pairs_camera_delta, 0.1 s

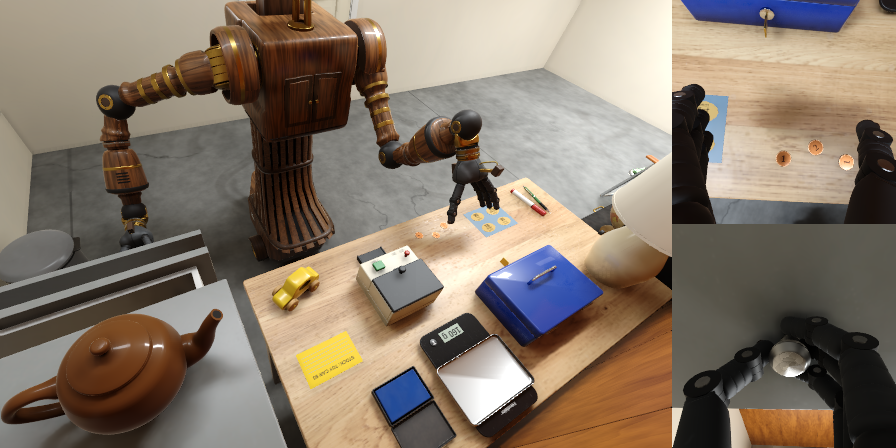R -580 126 943, 41 71 -57, 91 -25 34, 19, tips 0 -17 144, 23 7 142, 0 19 146, -23 9 144. L 378 -38 899, 18 93 30, -88 30 -38, 126, tips 0 76 145, 23 -74 147, 0 -74 147, -23 -74 147. Camera 916, 11 -66 -75

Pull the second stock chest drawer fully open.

R: position x=+2 y=-2 z=+2 rotation rx=-0.1 ry=-0.1 rz=-0.1 grip=-1 thumb thumb_x=+0 thumb_y=-1 thumb_z=+0 index index_x=+0 index_y=+1 index_z=+0 middle middle_x=+0 middle_y=+1 middle_z=+0 ring ring_x=+0 ring_y=+1 ring_z=+0 | L: position x=+0 y=+0 z=+0 rotation rx=+0.0 ry=+0.0 rz=+0.0
